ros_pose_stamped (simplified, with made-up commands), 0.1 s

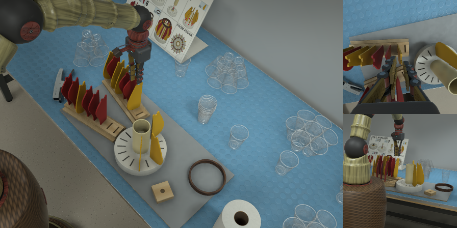R 652 219 1077, 0 0 -100, 16 -99 0, 14. Base. Camera 293 -598 2096, 32 49 -81, 90 -44 9
pose: {position: {x: 0.6523, y: 0.2193, z: 1.0771}, orientation: {x: 0.997, y: 0.078, z: 0.000, w: 0.002}}
gripper: {position: 0.0140}
base: {forward: 0.0000, left: 0.0000, turn_left: 0.000}

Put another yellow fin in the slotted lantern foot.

pose: {position: {x: 0.6539, y: 0.2163, z: 1.0653}, orientation: {x: 0.997, y: 0.079, z: -0.001, w: 0.002}}
